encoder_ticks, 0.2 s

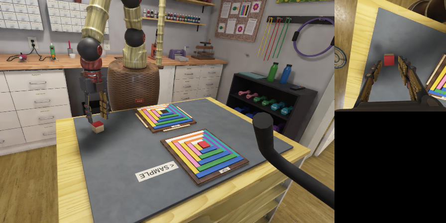R joints 28 21 34 91 1 34 -59, 522 -256 942, 0 1 -100, -51 86 1, 53. Torso joints 309. Base. Camera 1253 -233 1322, -83 34 -44, 34 94 9
2365,2286,2436,3087,2062,2431,1372,53,309,0,0,2048

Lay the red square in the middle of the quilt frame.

2368,2290,2435,3082,2056,2430,1387,53,309,0,0,2048
